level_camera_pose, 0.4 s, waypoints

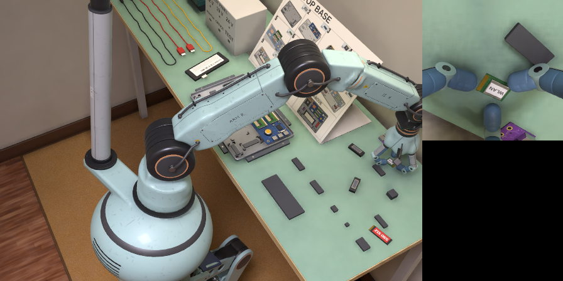R 520 1199 887, 1 100 0, -61 0 79, 33, tips 0 -25 133, 21 12 132, -21 12 133. Base. Camera 1199, 0 78 63, 100 0 0
R630800472501600500439500579033t500500500i500500500m500500500 B500500500

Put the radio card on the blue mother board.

R630800472501600500439500579027t500506499i496498500m504498500
